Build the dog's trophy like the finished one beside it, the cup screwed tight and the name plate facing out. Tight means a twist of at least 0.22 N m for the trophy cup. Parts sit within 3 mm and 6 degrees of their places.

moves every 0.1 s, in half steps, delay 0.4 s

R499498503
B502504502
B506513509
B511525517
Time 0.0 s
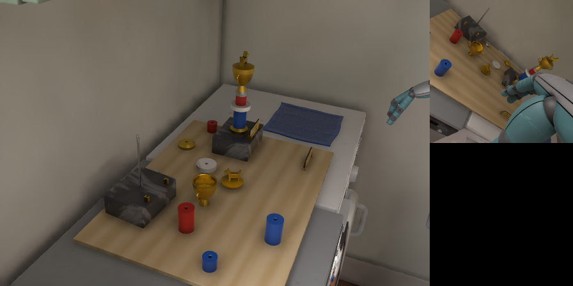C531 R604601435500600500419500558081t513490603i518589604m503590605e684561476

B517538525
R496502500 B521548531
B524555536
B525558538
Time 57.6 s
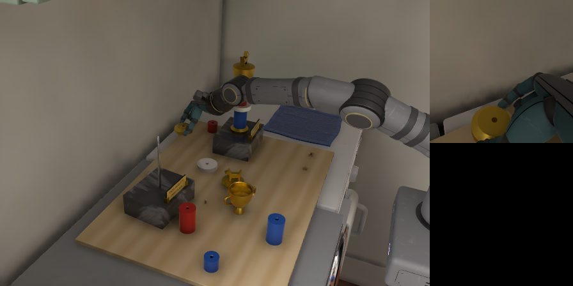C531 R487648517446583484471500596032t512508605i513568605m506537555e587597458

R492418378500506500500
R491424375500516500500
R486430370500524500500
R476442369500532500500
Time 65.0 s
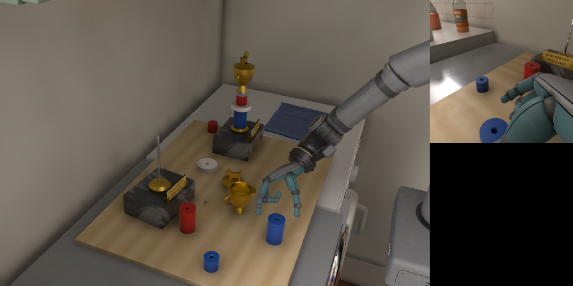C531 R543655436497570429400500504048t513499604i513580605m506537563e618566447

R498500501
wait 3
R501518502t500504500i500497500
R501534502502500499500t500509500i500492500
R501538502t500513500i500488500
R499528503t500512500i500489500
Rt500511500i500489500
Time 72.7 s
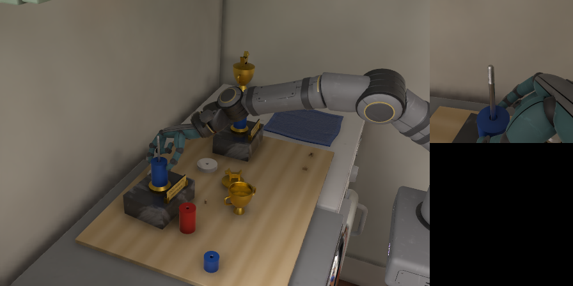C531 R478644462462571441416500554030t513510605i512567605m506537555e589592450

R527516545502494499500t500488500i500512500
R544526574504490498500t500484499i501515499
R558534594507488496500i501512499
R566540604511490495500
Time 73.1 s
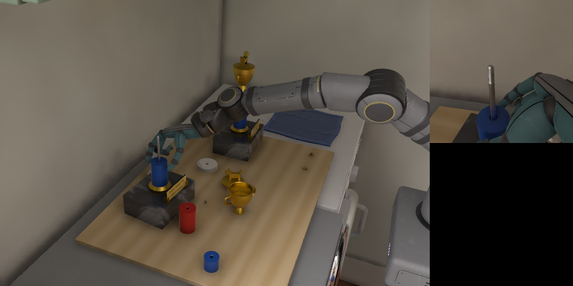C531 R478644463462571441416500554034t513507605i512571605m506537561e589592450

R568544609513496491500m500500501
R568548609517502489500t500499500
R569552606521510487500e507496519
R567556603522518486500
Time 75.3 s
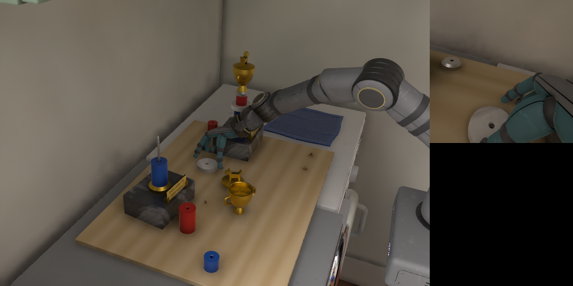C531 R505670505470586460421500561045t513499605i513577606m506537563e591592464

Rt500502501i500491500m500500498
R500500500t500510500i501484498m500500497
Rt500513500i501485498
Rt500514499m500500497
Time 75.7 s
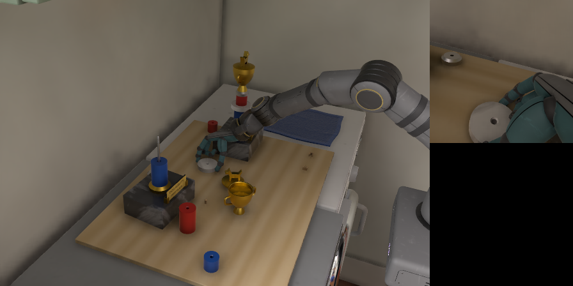C531 R505672505469586460421500561037t513505605i513573606m506537563e591593464

hold
R499502498m500500497
hold
hold
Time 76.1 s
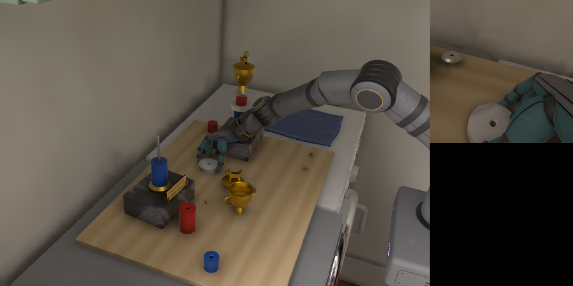C531 R505672505470586460421500561036t513504605i512567605m506537559e591593464

R501474502m500500498
R501444502
R496406496500502500500
R490382485t501514500m500500498e519458461
R476372465500504500500
R466372450
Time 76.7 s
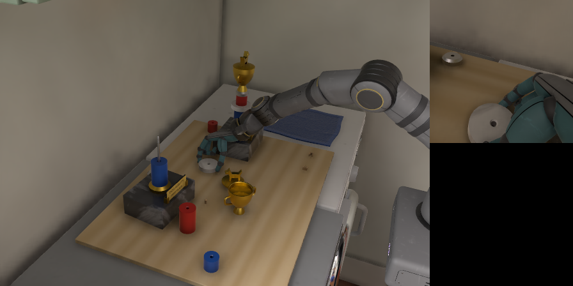C531 R505669505470586460420500561035t512504605i512567605m506537555e592592464

R457378437500504500500
R451386426500504500500
R445394418500506500500
R442402411500506500500
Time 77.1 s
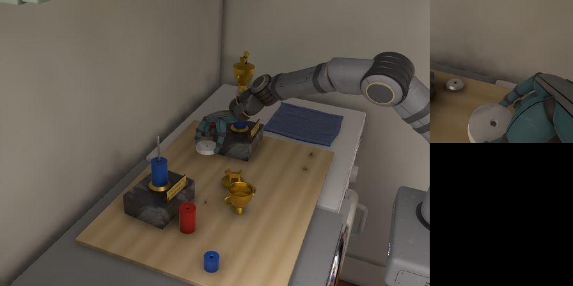C531 R501648500469587461422500562035t512504605i512567605m506537554e595585457

R437408406501506502500
R435418403499506503500
R434430396499506503500
R433444393498506501500
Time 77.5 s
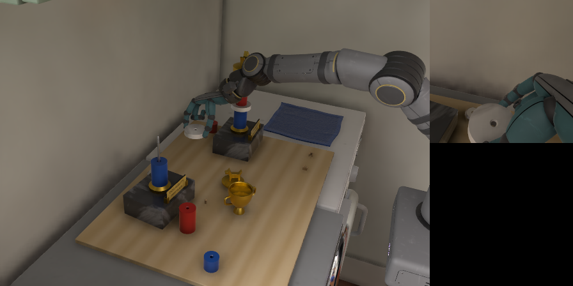C531 R492632487468587462423500564035t512504605i512567605m506537553e595583450

R443468401500506500500
R456492417
R473502446
R486504473
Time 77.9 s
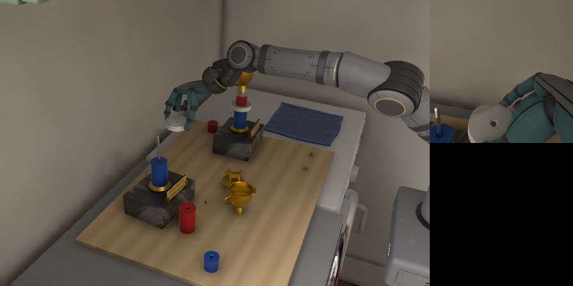C531 R483622473466586462425500566035t512504605i512567605m506537553e592587444

hold
hold
hold
hold
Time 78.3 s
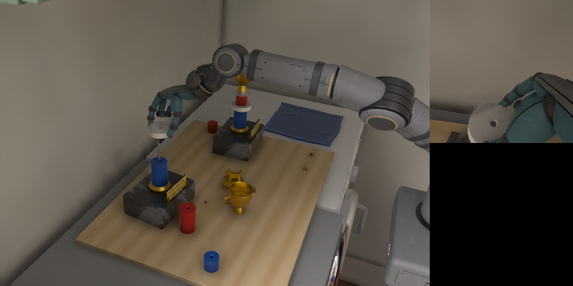C531 R477621462466587463426500568035t512504605i512567605m506537553e589592441

hold
hold
R502496504
hold
R503496505
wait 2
R501498502
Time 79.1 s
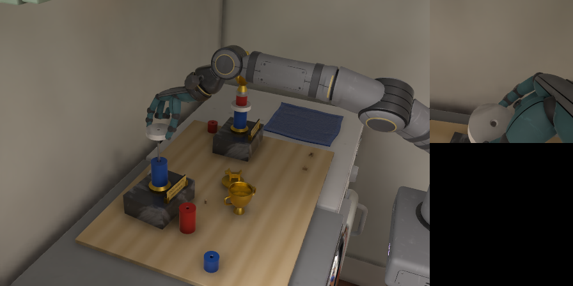C531 R477621462466587463426500568035t512504605i512567605m506537553e589592441

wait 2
R499506503
R497514504499500498500
R496526504
R497538504e494512492
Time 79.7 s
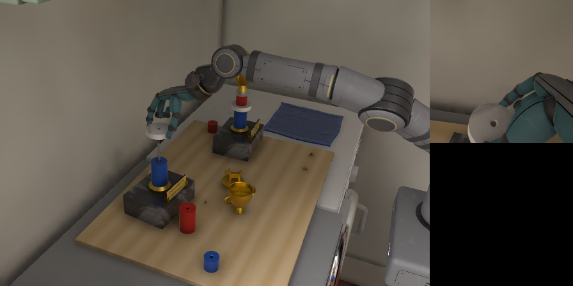C531 R477621462466587463426500568035t512504605i512567605m506537553e589592441

R499562503e495510482
R501582502
R500582500
R501568502
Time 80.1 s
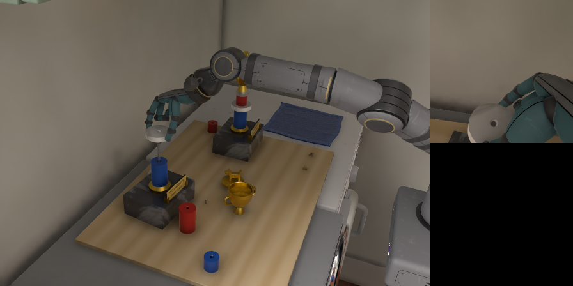C531 R477624463466587463426500568035t512504605i512567605m506537553e588593442

R503542501
hold
hold
hold
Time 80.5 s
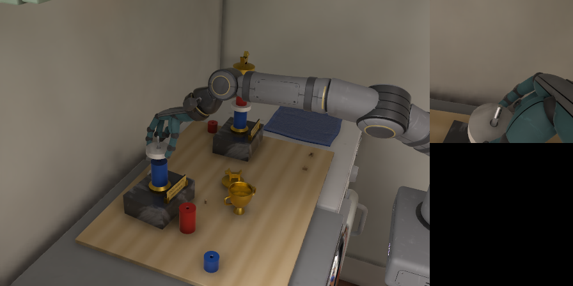C531 R476636463467587463426501568035t512504605i512567605m506537553e588595439

hold
R501500502t502511500i501490499m500501499
R501502502t500504500i500497500m500500499
Rt500499500i500501500m500499500
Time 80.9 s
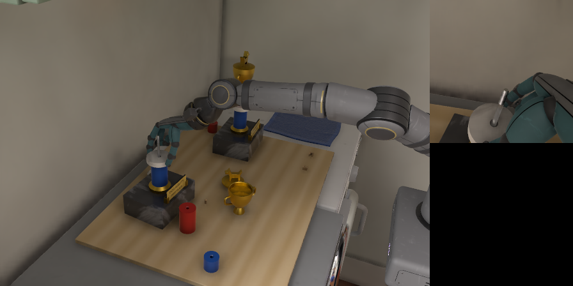C531 R477639462467587463426500568035t512504605i512567605m506537553e587595438

Ri500501500m500499501
R501500502t500498500i500501500
Rt500498500i500502500
Rt500494500i500507500m500500501
Rt500494500i500510500m500500505
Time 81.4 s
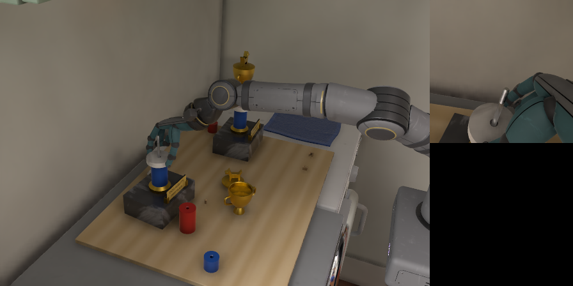C531 R477639463467587463426500568038t513502605i512569605m506537554e587595438

Rt500497500
R501496502t500502500i501496500m500500507
R503480505500498500500t500509500i501488500
R505460506500494500500t500511500
R504434507500490500500t500510500i500496500
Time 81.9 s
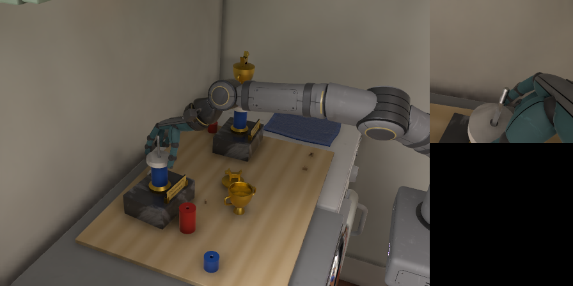C531 R477640463467587463426500568049t513496605i512578605m506536557e587595438

R499416503500486500500t500500499i500498500
R498414501500488500500t500504500i500492499m500500499
R497428499500490500500t500499500i500499500m499500500
R500452500t500504500
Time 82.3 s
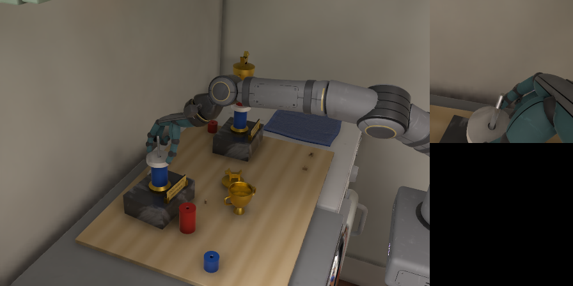C531 R477633463468587462424500565032t513508605i513567605m506536562e588594440

R500474500t500504500m500500501
Rt500501500i500501500
Rt500505500i500494500m500500499
Rt500502500i499500500m500501500
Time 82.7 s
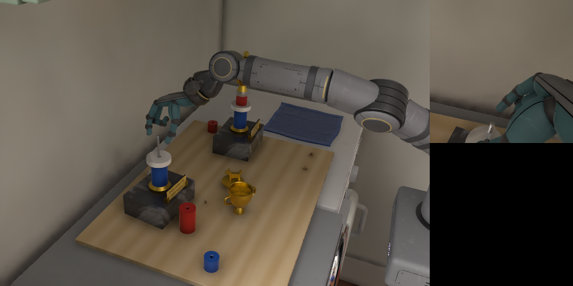C531 R477623463470587461421500561030t513508605i513565605m505536562e588594444

Ri500501500m500500501
Ri500503500m500500501 B500499500
B500492500
B500480500
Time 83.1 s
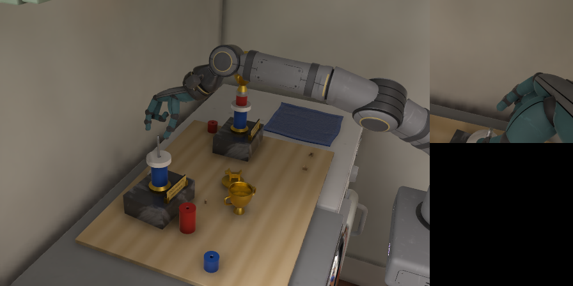C531 R477622463470587460421500561026t513512605i513564605m505537562e587594445

B500465499
B500453499
B500444499
B500439499
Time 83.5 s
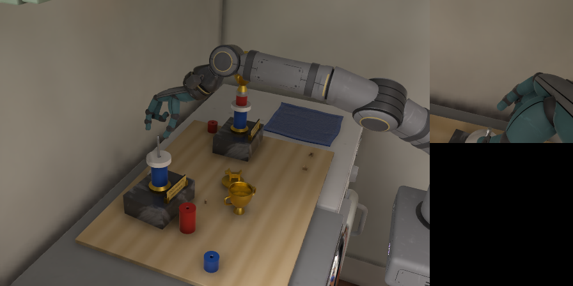C531 R478622467470587461421500561026t513512605i513566605m505537563e589594448

B500438499
B500442499
B500450499
B500461499
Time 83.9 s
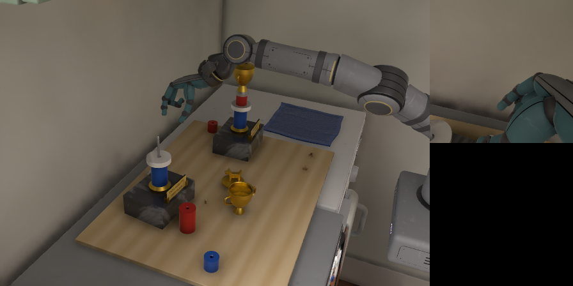C531 R486622487470587460421500561026t513512605i513566605m505537563e597594469

B500474499
hold
hold
hold
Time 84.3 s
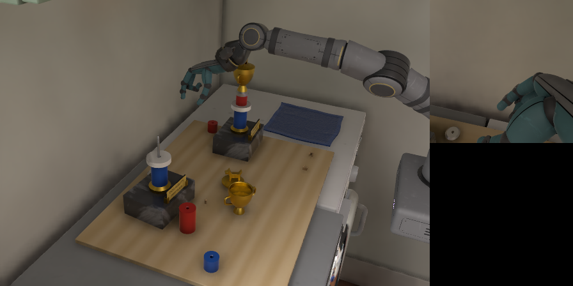C531 R495622508470587460421501561026t513512605i513566605m505537563e605594489

hold
hold
hold
hold
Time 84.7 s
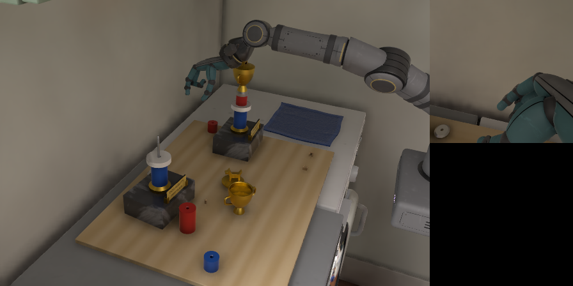C531 R496622510470587461421500562026t513512605i513566605m505537563e606594492

R521476496496506502500
R542454490496512504500
R569424485491522509500
R589410486488530513500
R604402497487536513500
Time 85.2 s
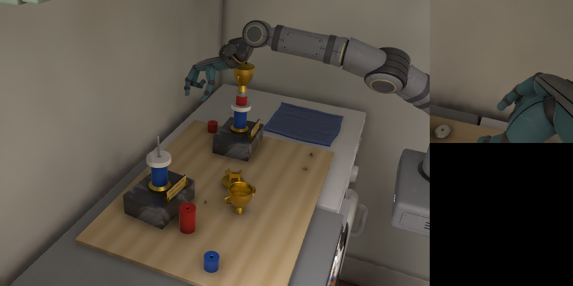C531 R496622510470587461421500562026t513512605i513566605m505537563e607594491

R611404511485538514500
R613412533485538514500
R613424555486536516500e612438486
R606444581488534515500e600450503
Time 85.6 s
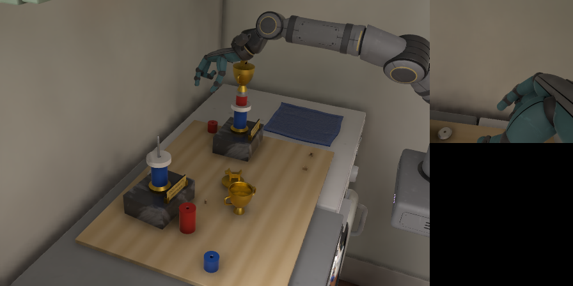C531 R505611508461583461429499570026t513512605i513566605m505537563e620579481

R598466601489532514500
R584490617493528513500
R571512628494522510500
R553532632496516509500
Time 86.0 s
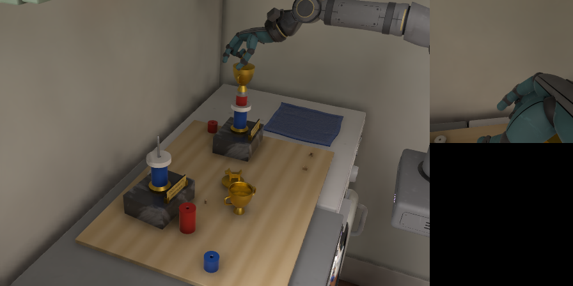C531 R522597512446576464444500583026t513512605i513566605m505537563e638568478

R539548635496510506500
R522560632
R509570628500498500500
R492582621502492499500
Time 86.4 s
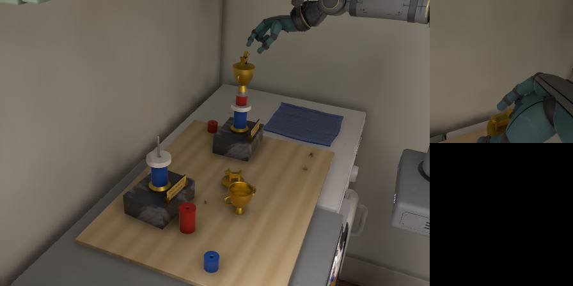C531 R536596533435570470458500591026t513512605i513566605m505537563e647563485

R480594615503486496500
R466602607504480494500e392562566
R455608597505476493500
R441614579506470490500
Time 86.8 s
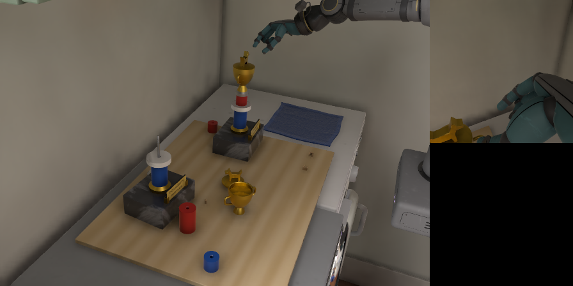C531 R538604550434569470459500591026t513512605i513566605m505537563e640565493

R433618563508464489500
R426620544512460487500
R420620524512456487500
R419618499513456487500
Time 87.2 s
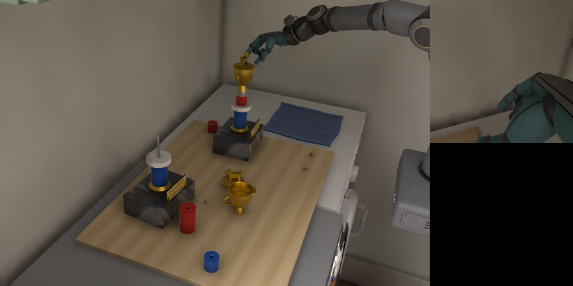C531 R533620566440572465449500586026t513512605i513566605m505537563e623575503

R419614478515454486500
R426608450516454487500
R435600430517456489500
R454582422513464491500
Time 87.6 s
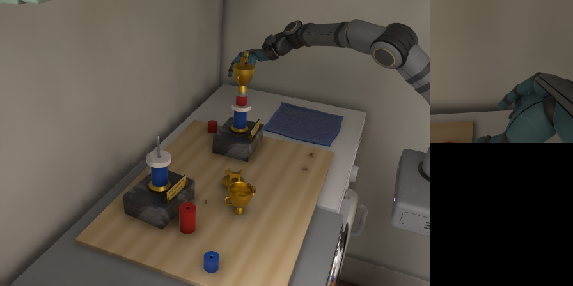C531 R520641572456579456429500571026t513512605i513566605m505537563e612594517

R469560426511474495500
R483534448507484496500
R493516472
hold
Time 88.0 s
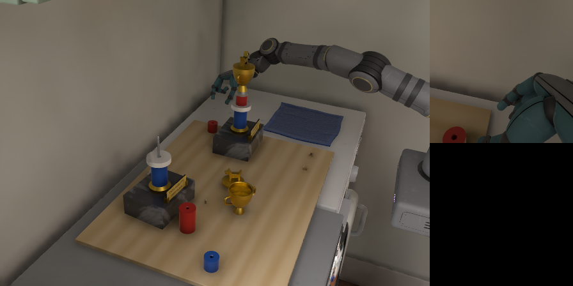C531 R511656565471584455416500554026t513512605i513566605m505537563e607613524

hold
hold
hold
hold
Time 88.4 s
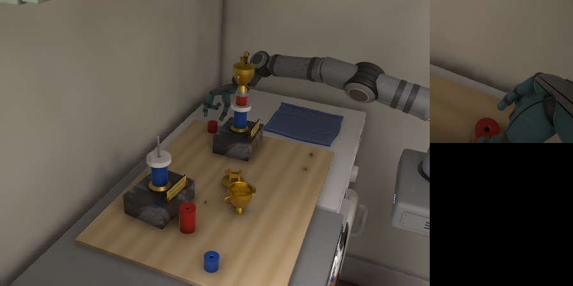C531 R508662557477587456411500546026t513512605i513566605m505537563e606615522

hold
R500498500
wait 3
R502518499
R501536497498500501500
R501540497
R500532500
hold
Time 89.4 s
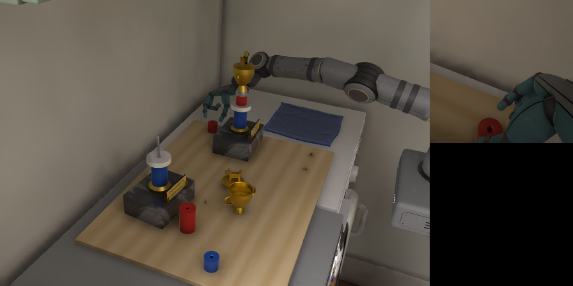C531 R508662557477587456411500546026t513512605i513566605m505537563e606615521

hold
R500502500
hold
hold
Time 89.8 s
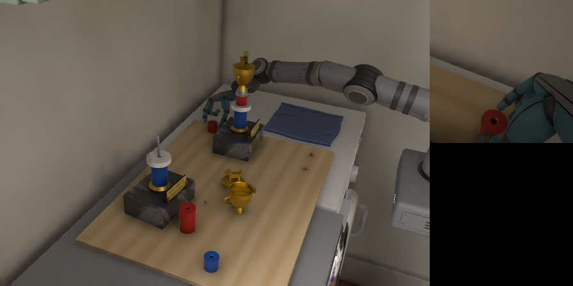C531 R508668556477586455411500546026t513512605i513566605m505537563e606617522

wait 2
Rt500503500i500497500
Rt500509500i500492500
Rt500503500i500497500
Rt500508499i500493499m500500498
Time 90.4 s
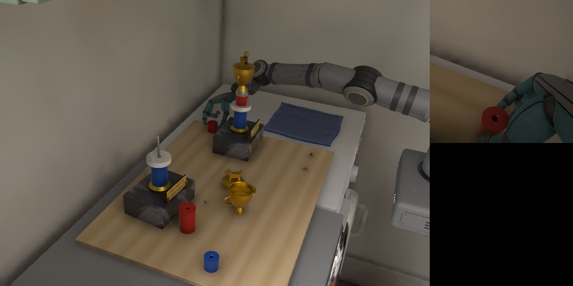C531 R508668556477586455411500546026t513513605i513566605m505537563e606617522

Rt500503500i500495500m500500499
Rt500501500i500497500
Rt500504499i500496499
Rt501510498i501491498m500500498
Rt501514497i502487497m500500497
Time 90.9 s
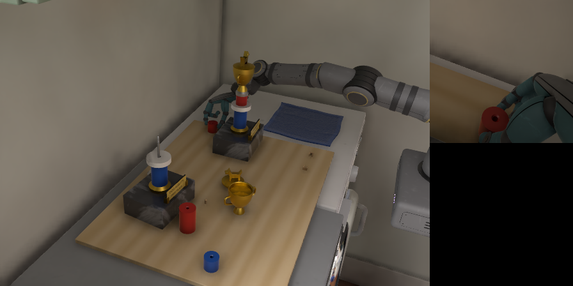C531 R508668556477586455411500546017t513519605i513560605m505537562e606617522

Rt501513497
Rt501514496i502486496m500500497
hold
Rt501514497m500500497
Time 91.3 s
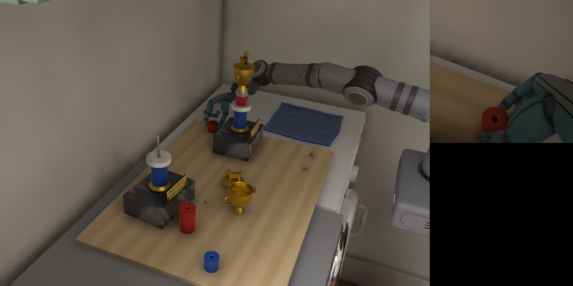C531 R508668556477586455411500546016t513519604i513559605m505537560e606617522

hold
hold
R513476516i501487497m500500498
R527450531500502500500
R547422548500506500500e512434494
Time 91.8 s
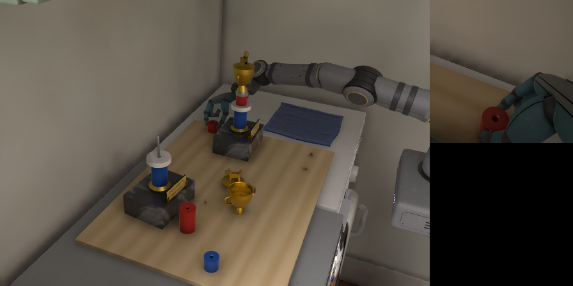C531 R508668556477586455411500546016t513519604i513558605m505537556e606617522

R566404554500508500500m500501499
R580392547500510500500
R591386535500512500500
R596386508500512500500
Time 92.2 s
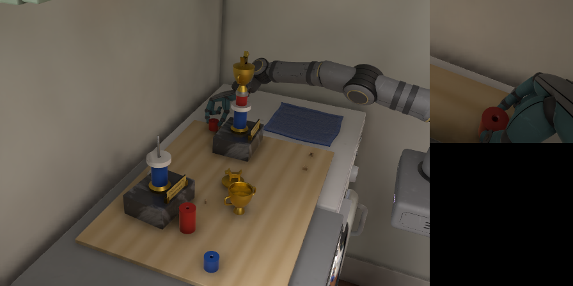C531 R510664559477586456412500547015t513520604i513559605m505537554e607613522

R598388482500512500500
R595394452500512500500
R592402429499512498500e579384408
R584410408499512498500
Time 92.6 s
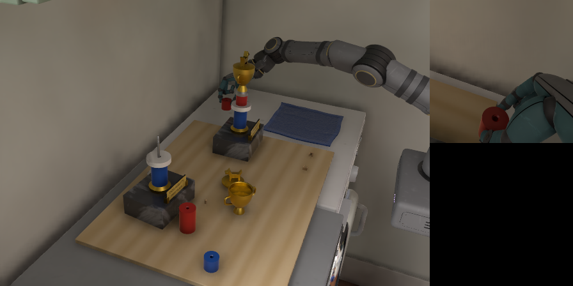C531 R522648566474587457414500552016t513520604i512559605m505538553e611595517

R574418393499512498500
R561426382499512498500
R550434374499512498500
R535442366499510498500
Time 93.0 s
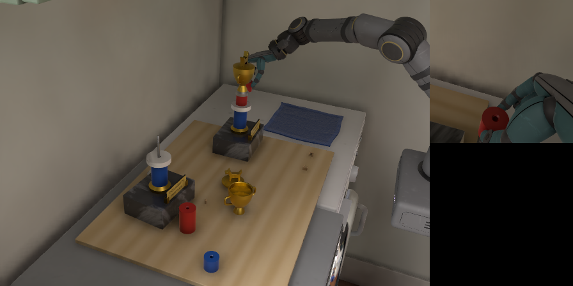C531 R536631559470586459418499558016t513520604i512559605m505538553e623576504

R519448360499510498500
R498456358499508498500
R476464360500508500500
R451476368500508500500
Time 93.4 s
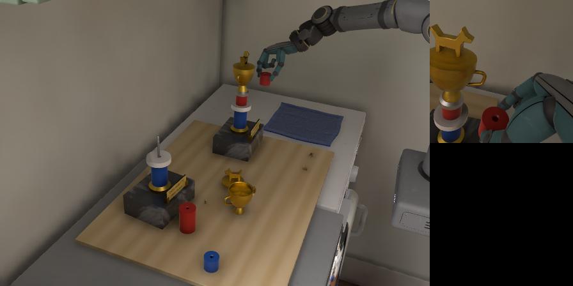C531 R546619541468587462423499563016t513520604i512559605m505538553e643564494

R425490379501508502500
R400508400500508500500
R382524425498508501500
R369542454498506501500
